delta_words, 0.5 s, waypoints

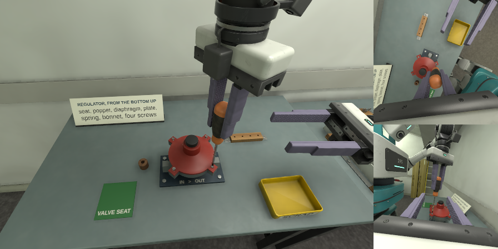R 201 250 224, -100 0 0, 0 0 100, 71. L 67 237 226, 0 100 0, 56 0 -83, 29. Base. Head 0 46. Camera 489, 0 72 70, 100 0 0

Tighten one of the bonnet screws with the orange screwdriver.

R right 0 tipaway 0 L left 1 up 1 near 2 ccw 67 close 29 B500500500 E499500
